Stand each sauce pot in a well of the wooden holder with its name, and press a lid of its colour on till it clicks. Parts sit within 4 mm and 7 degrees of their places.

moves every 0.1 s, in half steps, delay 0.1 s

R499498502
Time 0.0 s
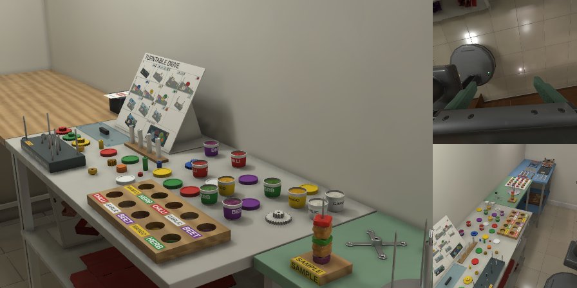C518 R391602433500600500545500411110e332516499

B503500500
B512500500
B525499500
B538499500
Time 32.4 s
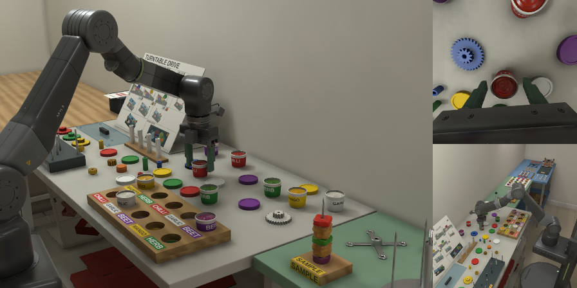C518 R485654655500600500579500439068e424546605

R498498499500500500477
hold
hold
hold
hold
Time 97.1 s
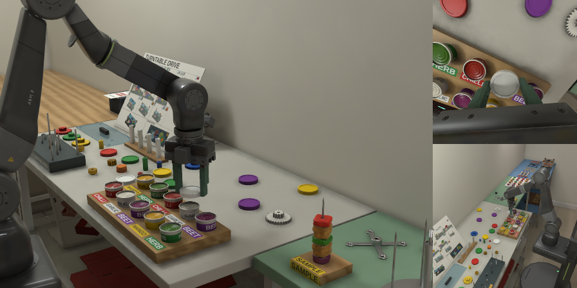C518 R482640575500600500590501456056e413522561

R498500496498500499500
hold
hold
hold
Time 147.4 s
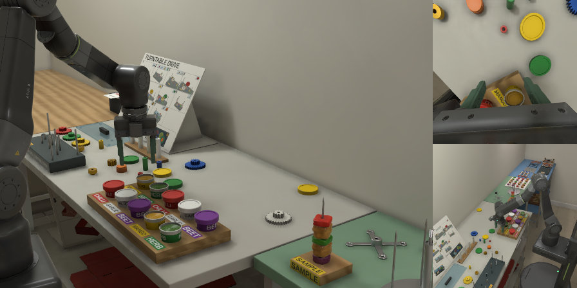C518 R444641636499600499598501519074e396523581

R538498576503462500500
R537502575500462500500
R535510573500462500500
R530522564501466498500
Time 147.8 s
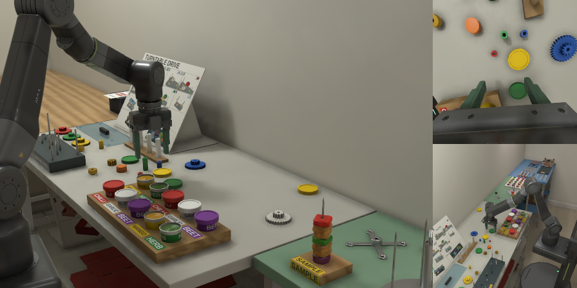C518 R452642653499600499589501546074e403529593

R521532544501472498500
R512528523501482498500
R504514508
hold
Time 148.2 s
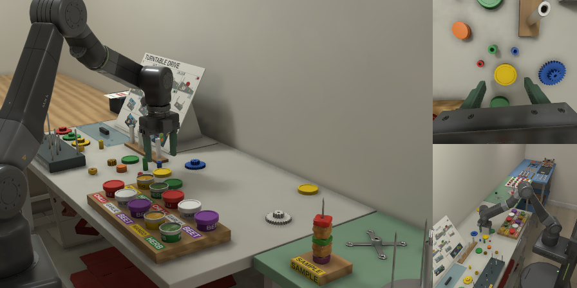C518 R457648661500600499579500561074e407537602

hold
hold
R500498497
hold
R499496494
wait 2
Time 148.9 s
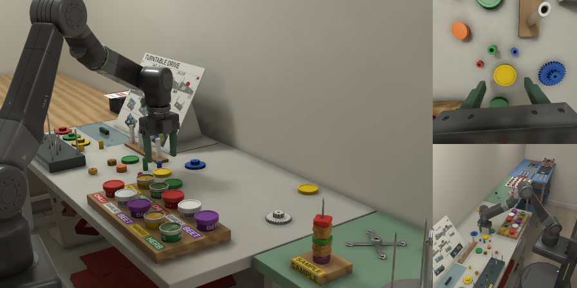C518 R457648661500600500579500561074e407537603

hold
R500524500
R500546500
R500552500500500503500
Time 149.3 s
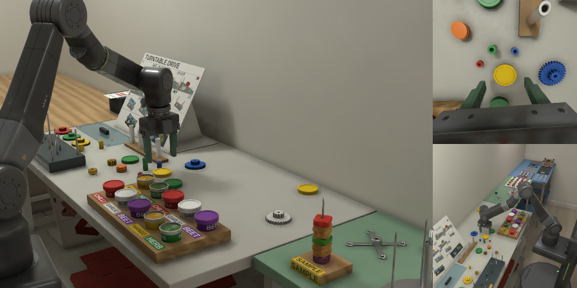C518 R457649661500600500579500561074e408537603

R500540497
R500526497
R498516496
hold
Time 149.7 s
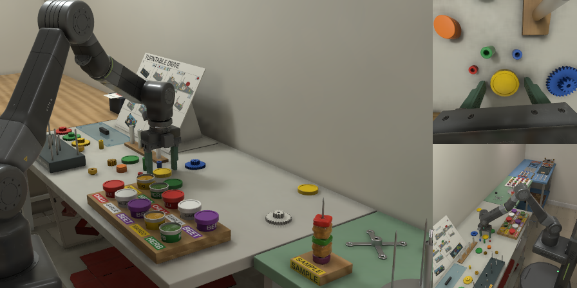C518 R457659661499600500579501561074e410541607

hold
R500498497
hold
R500500497500500500472
hold
R498498499
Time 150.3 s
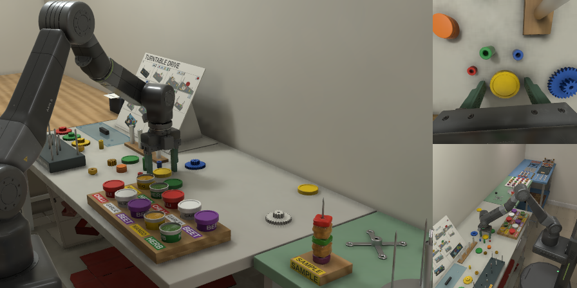C518 R457660661499600500579501561074e410542608

hold
hold
R500498497
R500494497
R500476497
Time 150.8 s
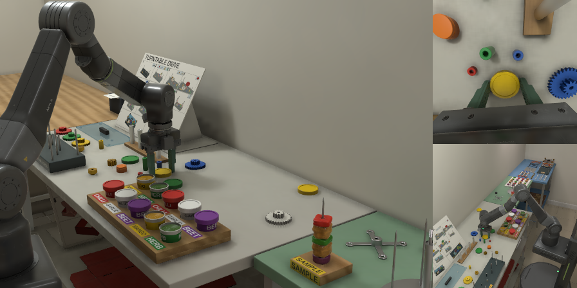C518 R457660661499600500579501561057e410542608

R498454496501502498500
R497434487501508498500
R495426475500516500500
R492434457500524500500
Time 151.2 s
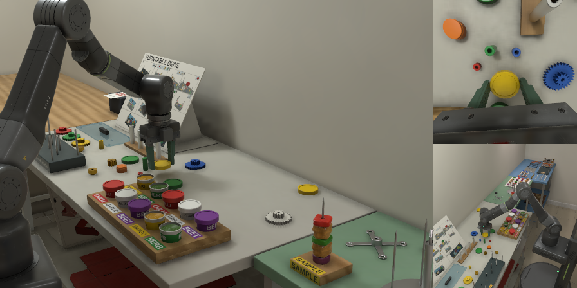C518 R456652660500600500581500559057e408538604

R489450439500532500500
R488468427500536500500
R487482422500536500500
R486492420500536500500
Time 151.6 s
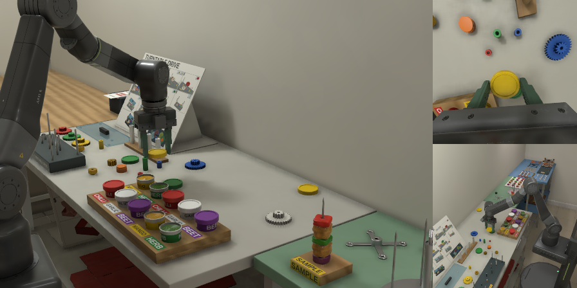C518 R455641649500600501592500540057e404529592

R487496419500536500500
R487498419500534500500
R486500420498534499500
R487502432498530499500
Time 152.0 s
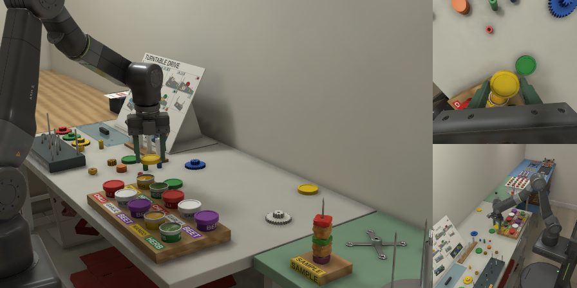C518 R452640632500600501599500514057e400523581

R489506447500524500500
R494504469
R499500489500504500500
hold
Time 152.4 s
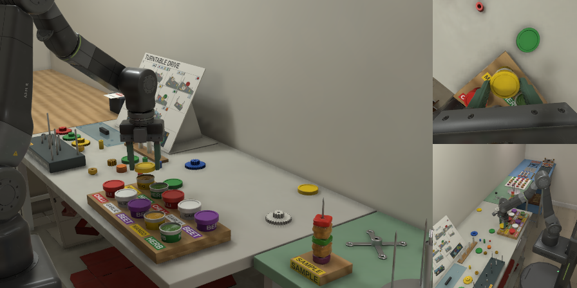C518 R450641621500600501600500497057e398520574

hold
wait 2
R497500500
hold
hold
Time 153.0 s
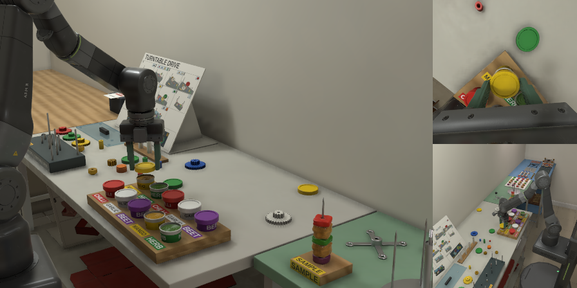C518 R450641621501600501600499496057e398520574

hold
R500514497
R500526497
R500528497499500502500
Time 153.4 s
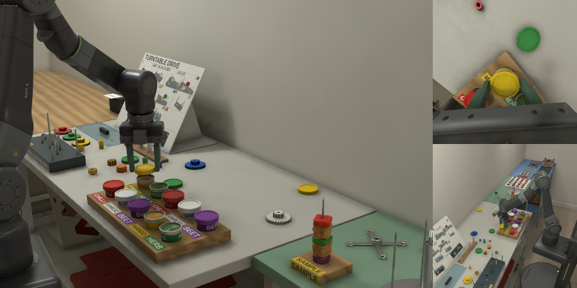C518 R450643621501600501600499496057e398521575

R500522497
R500516497
R498512499
R498514499
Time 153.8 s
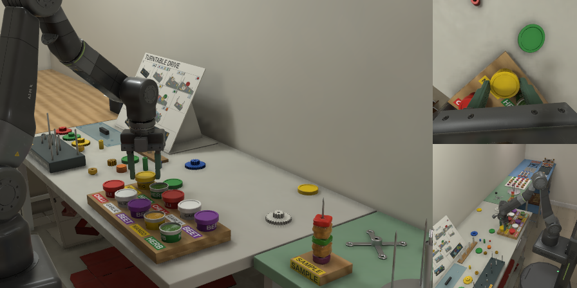C518 R450647620500600500600500496057e400522578

R498518499
R498524499
R498528499
hold
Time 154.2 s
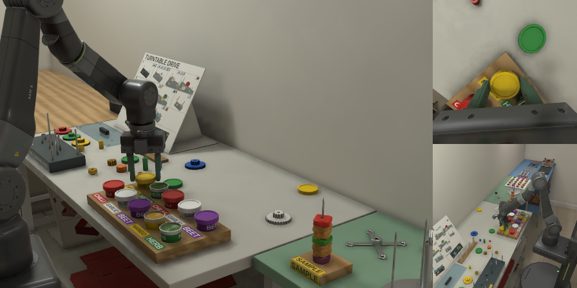C518 R450649621500600501600500497058e401523579

hold
R500510497
R500504497
R498502499
hold
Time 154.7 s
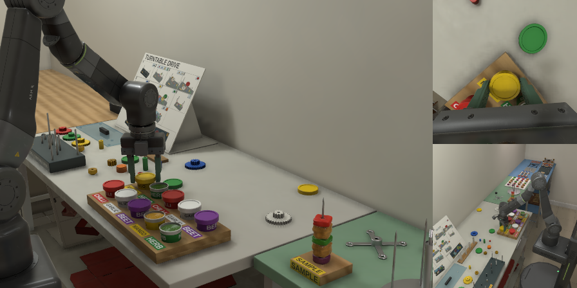C518 R450650621500600501600500497057e401523580

hold
R500502497502500501517
hold
R498502499500500500500
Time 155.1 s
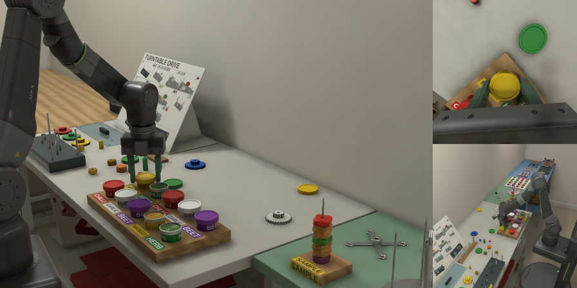C518 R450650621500600501600500496057e401523580

hold
hold
hold
R498486499
R499464502
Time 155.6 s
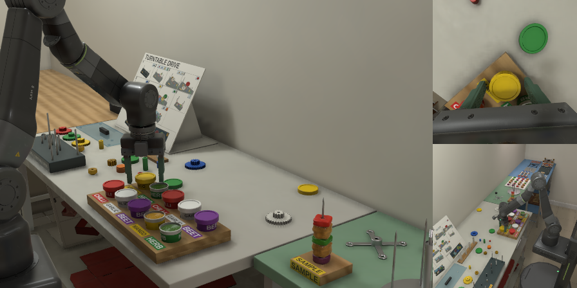C518 R450650621500600501600500497074e402523580

R492454522500506500500
R481462560503518500500
R473478592503526500500
R468490604503530500500
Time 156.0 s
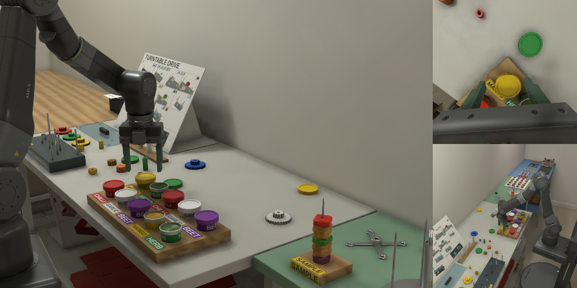C518 R448642627500600502600500491074e398522578

R467498608503532500500
R469500607503530500500
R467500605503530500500
R467498605503530500500
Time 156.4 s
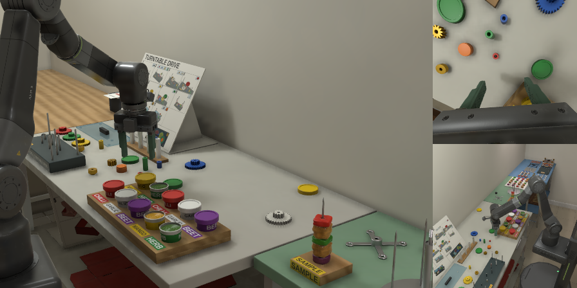C518 R441641650501600502595500468074e397526590

R467498605504530498500
R468500604504530498500
R470504602503530500500
R471510601503530500500
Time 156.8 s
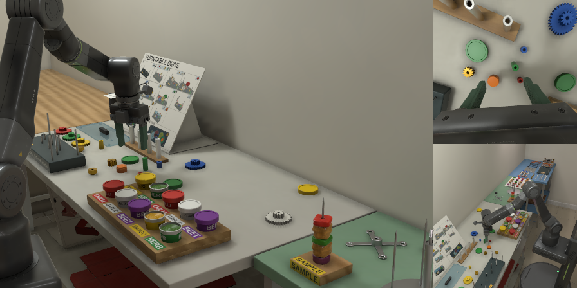C518 R434641673503600504585499448074e394533603

R475520583504526498500
R482532553504518498500
R492528525503510500500
R496514507
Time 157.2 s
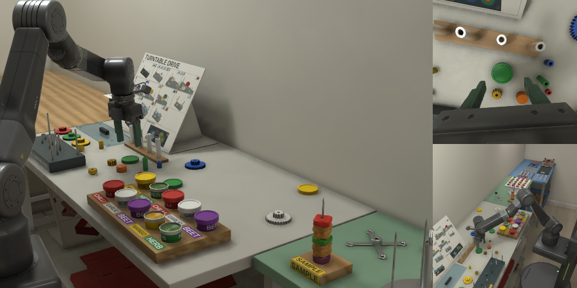C518 R429646691505600504574500433074e393542615

hold
hold
hold
hold
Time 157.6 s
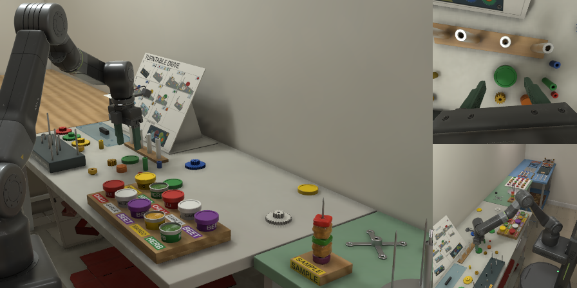C518 R429648692504600505573500432074e393543616

R500498497500502500500
R500496497
hold
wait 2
R501522496
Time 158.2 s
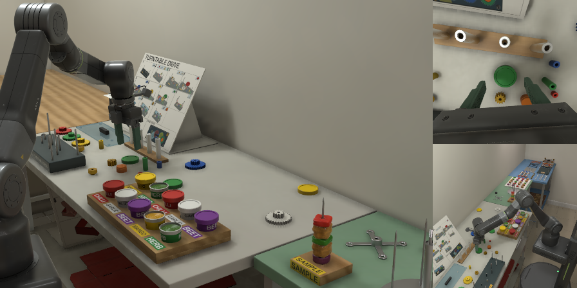C518 R429648692504600505572500431074e393543616

R501544496501498498500
R500550497
R498540499
R500526497
